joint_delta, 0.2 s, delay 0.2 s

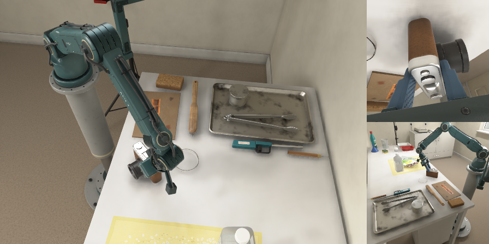R joints -4 58 82 -6 72 9, 434 42 76, -53 0 -85, 0 -100 0, 36. Camera 879 -166 883, -50 38 -78, 60 80 0

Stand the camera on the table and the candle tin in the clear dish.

R500503500501496499523
